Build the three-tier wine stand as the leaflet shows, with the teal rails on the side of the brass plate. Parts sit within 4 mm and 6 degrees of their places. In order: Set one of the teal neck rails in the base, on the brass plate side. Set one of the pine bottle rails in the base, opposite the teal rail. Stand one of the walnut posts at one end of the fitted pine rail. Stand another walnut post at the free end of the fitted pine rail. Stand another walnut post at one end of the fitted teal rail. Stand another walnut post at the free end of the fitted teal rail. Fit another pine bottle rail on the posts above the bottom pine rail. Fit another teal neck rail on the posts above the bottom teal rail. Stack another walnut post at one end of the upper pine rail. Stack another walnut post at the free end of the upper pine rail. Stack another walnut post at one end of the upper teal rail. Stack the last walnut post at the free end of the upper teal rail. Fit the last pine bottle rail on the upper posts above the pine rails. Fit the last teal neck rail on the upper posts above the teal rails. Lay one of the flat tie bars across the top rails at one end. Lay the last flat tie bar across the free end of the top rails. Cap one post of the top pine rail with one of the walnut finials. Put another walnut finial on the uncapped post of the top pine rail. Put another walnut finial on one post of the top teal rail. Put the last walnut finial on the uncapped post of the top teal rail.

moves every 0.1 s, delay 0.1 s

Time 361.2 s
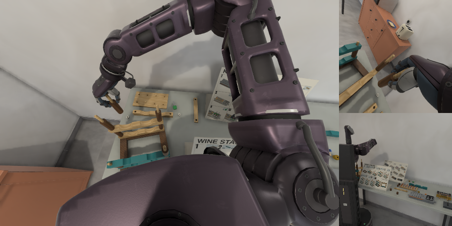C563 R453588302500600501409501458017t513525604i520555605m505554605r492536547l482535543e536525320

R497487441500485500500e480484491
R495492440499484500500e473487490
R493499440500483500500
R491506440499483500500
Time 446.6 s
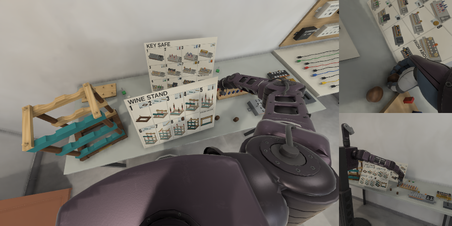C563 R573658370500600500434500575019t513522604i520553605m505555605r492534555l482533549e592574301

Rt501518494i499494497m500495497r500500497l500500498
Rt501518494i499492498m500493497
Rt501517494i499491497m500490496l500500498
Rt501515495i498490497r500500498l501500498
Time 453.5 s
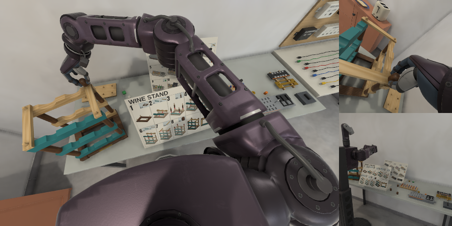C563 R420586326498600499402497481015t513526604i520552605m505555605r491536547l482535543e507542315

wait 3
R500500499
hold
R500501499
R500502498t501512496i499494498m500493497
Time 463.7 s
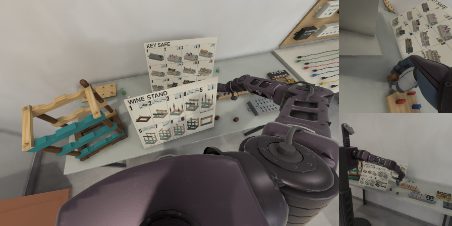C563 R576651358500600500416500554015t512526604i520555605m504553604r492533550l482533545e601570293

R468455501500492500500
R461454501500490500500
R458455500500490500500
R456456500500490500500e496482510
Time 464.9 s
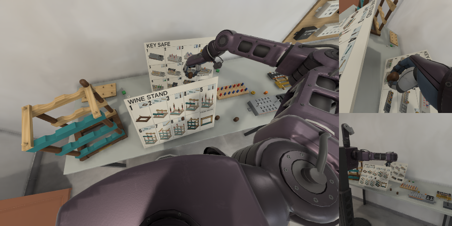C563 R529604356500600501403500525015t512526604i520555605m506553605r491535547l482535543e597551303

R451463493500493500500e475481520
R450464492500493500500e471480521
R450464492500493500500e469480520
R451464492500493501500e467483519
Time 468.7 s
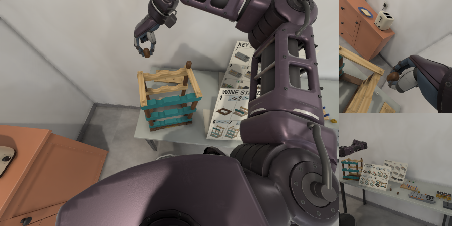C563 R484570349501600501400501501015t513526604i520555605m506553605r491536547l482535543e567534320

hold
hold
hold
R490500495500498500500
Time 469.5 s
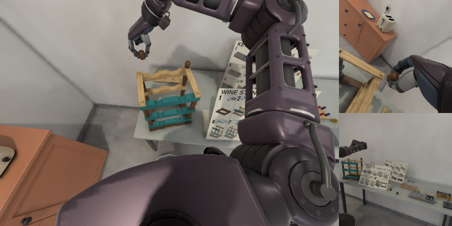C563 R477571346500600500400500495015t513526604i520555605m506553605r491536547l482535543e561535321

R478519489500494500500
R488519493500496500500
R496516496
R499511498
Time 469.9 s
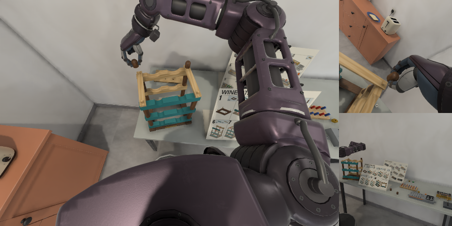C563 R471578343500600500401500489015t513526604i520555605m506553605r491536547l482535543e555538323

R499506498
R499502498
hold
hold
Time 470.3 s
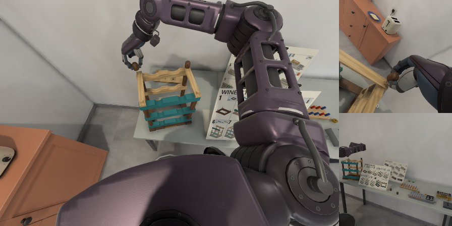C563 R471581343500600500401500488015t513526604i520555605m506553605r491536547l482535543e555540323

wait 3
R500502500500500501500e501500500
R501505500499500503500e504503500
R503507501498500504500
R503507500497500503500
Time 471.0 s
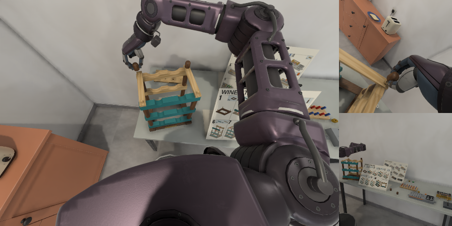C563 R471581343498600500401498488015t513526604i520555605m506553605r491536547l482535543e555540323

R501506500
R499506499
R498505499
R499505498
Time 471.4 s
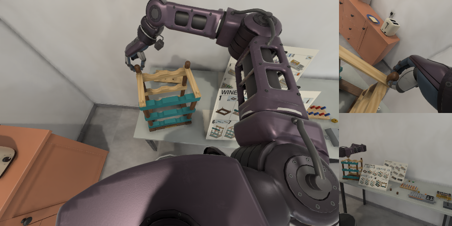C563 R472584343496600497401495489015t513526604i520555605m506553605r491536547l482535543e556543323

R500505498
R500505498
R499504499
R499503499
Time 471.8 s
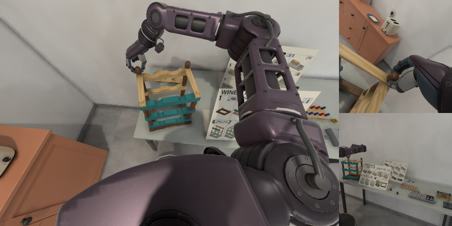C563 R472586343496600497401495488015t513526604i520555605m506553605r491536547l482535543e557545323

hold
hold
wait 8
R499501499
R499502499t502513496i498492498m499496499
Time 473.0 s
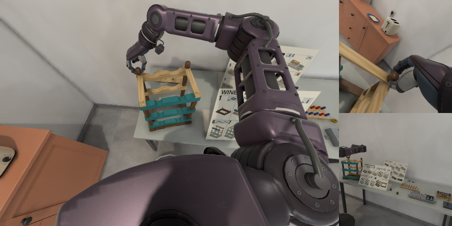C563 R472587343496600497401495488015t513526604i520555605m506553605r491536547l482535543e557545323

Rt501504499i499497499m500499500
Rt500499500i500501500m500501500
Rt500497500i501503500m501503500
Rt500495500i500505500m500505500
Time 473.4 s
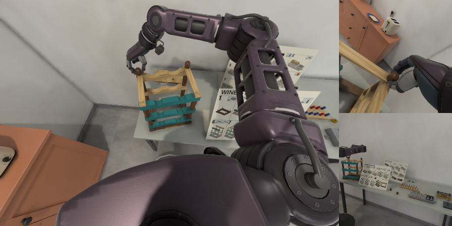C563 R472588343496600497401495488018t513525604i520556605m505554605r491536547l482535543e557545323

Rt500490500i500509500m500510500r500500503l500499503
Ri500506500m500508500r500499503
Rt499495500i500503500r500498506l501498505
Rr500499504l500500503
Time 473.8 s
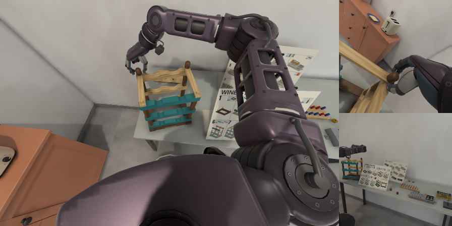C563 R472588343496600497401495488035t513516604i520564605m506563605r491535549l482534545e557545323

Rl500500502
Rr500500502l500500501
Rl501499502
hold
Rr500500501
hold
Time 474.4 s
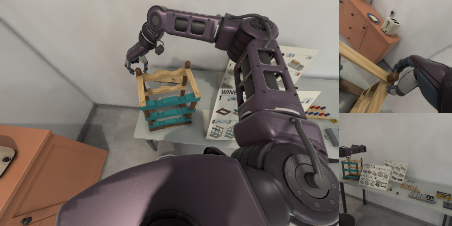C563 R472588343496600497401495488037t512515604i520564605m506565605r492534555l482533550e557545323

hold
R499493498
R500486498
R502476499
R505471500500502500500
R511470501501505500500
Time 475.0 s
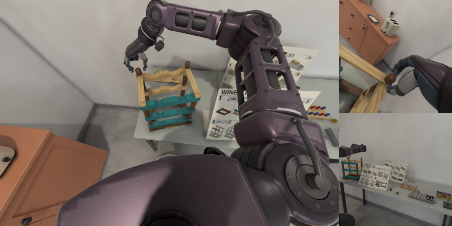C563 R472583343496600497401495488037t512515604i520564605m506565605r492534555l482533550e557543323

R517474501501506499500e516482494
R518482501501506498500
R515489501
R508495500500502499500
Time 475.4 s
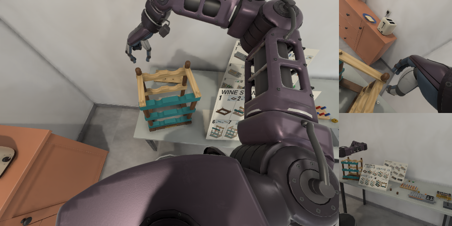C563 R478573344496600498400496495037t512515604i520564605m506565605r492534555l482533550e562537321

hold
hold
hold
B500498497
B499494489
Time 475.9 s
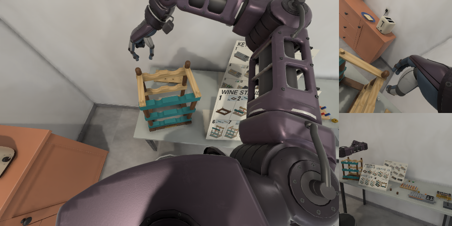C563 R480572345497600498400497497037t512515604i520564605m506565605r492534555l482533550e564536321

B497488477
B495481464
B493474452
B491469441
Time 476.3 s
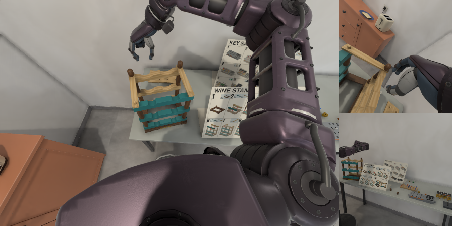C563 R480572345498600498400498497037t512515604i520564605m506565605r492534555l482533550e565536320

B490466433
B489463427
B488460423
B487458421
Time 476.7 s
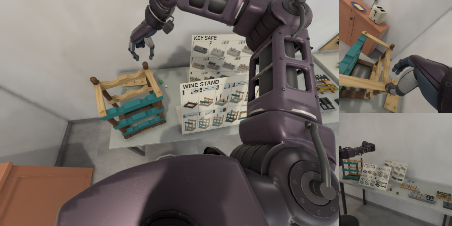C563 R480572345497600498400497497037t512515604i520564605m506565605r492534555l482533550e564536320

B487458420
B488460422
B489463426
B490466433
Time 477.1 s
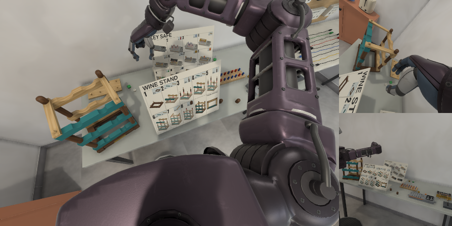C563 R480572345497600498400497497037t512515604i520564605m506565605r492534555l482533550e563536320

B492470442
B493474451
B495481463
B497487475
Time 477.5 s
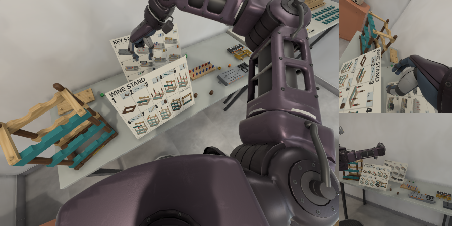C563 R480572345497600498400497497037t512515604i520564605m506565605r492534555l482533550e563536321

B499494489
hold
hold
R499500499
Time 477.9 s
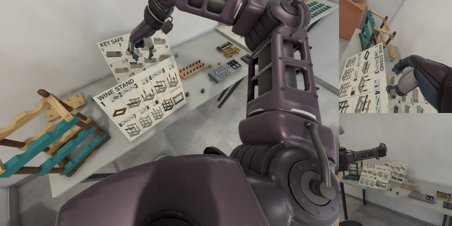C563 R479572345497600498400497497037t512515604i520564605m506565605r492534555l482533550e563536321

hold
hold
hold
hold
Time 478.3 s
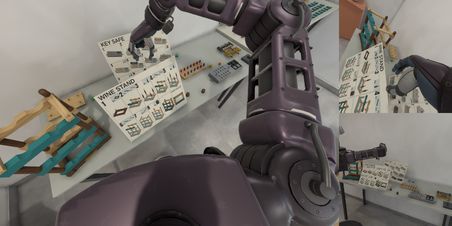C563 R480572345497600498400497497037t512515604i520564605m506565605r492534555l482533550e564536321

R507505501500501500500
R516510503500503500500
R528518506500506500500
R534523509500507500500
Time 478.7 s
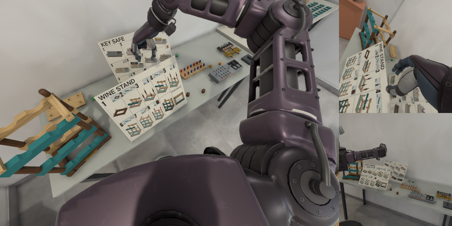C563 R483574345497600498400497498037t512515604i520564605m506565605r492534555l482533550e567537320

R539528510500508500500
R542530512501510499500e532512486
R543531512500511499500
R543533513500511499500
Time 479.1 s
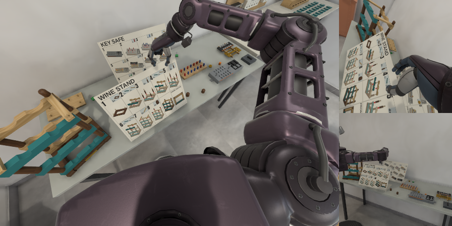C563 R497584350497600499400497509037t512515604i520564605m506565605r492534555l482533550e578543316

R543534514500512499500
R542534515501512499500
R540535514501513499500
R539536514500513499500
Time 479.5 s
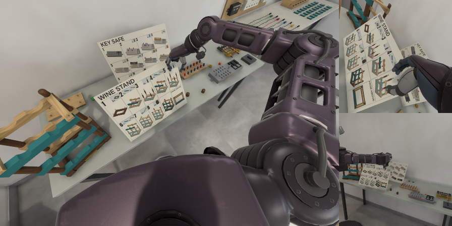C563 R514597356498600499403498525037t512515604i520564605m506565605r492534555l482533550e588549310

R537539513500513499500e513512489
R535541513500512499500e511512489
R532544512501511499500e507514492
R527546511501509499500e502518496
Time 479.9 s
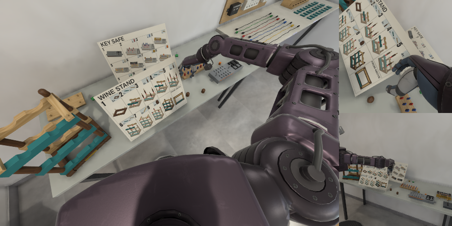C563 R528612361498600499409499541037t512515604i520564605m506565605r492534555l482533550e593554306

R518551507501506499500e497522499
R509552504500503499500e491524503
R500549500500500499500e488524504
R494542498501498499500e487522505
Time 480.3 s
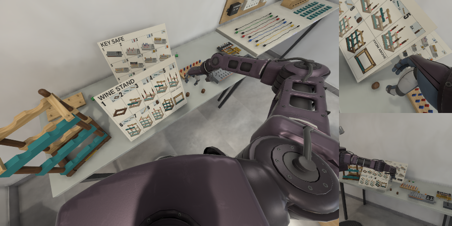C563 R536631365499600500413499548037t512515604i520564605m506565605r492534555l482533550e592562305

R492531497
R495522498
R498513498
R499508498500500500500
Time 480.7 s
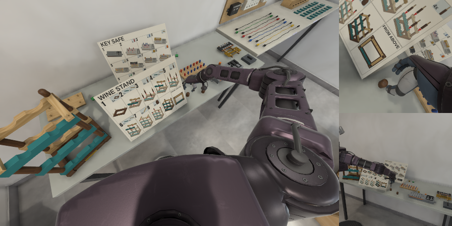C563 R535644365500600500412500547037t512515604i520564605m506565605r492534555l482533550e588569307

hold
hold
hold
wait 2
R500506500
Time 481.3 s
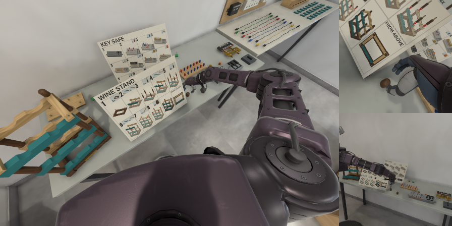C563 R535647364500600500412500547037t512515604i520564605m506565605r492534555l482533550e587570307

R501513500i500499500
R501518500t501506500i499497500m500497500
R500517500t500503500
R500515500t500505500i500497500
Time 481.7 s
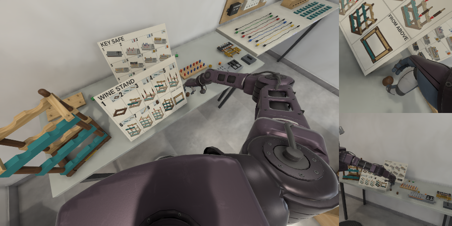C563 R535652365500600500412500547033t513517604i520562605m506563605r492534555l482533550e586573307

R499513499i500495500m500496500
R499509499t500508500i500495500m500490500
R499505499t500503500i500495500m500495500
R500502499t500503500i500495500m500495500
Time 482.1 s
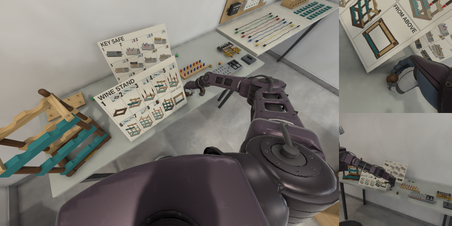C563 R535656365500600500412500547021t513523604i520557605m506556605r492534555l482533550e584577307

Ri500498499m500498499
Rt501510497i499496498m499495498r500500498l500501499
Rt502518494i499494498m499493497l500500498
Rt502518494i499493498r500500497l501500498
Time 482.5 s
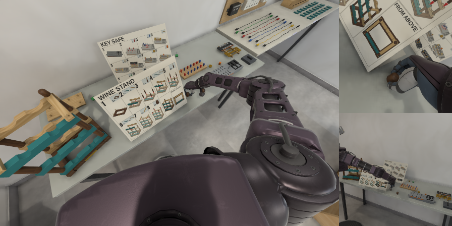C563 R535657365500600500412500547017t513525604i520555605m505553605r492534554l482533549e583578306

Ri499491498m500493497l501500498
Rt501515495i499489497m500492497r500500498l501500498
Rr500500498l500500498
Rr500500498l500500498
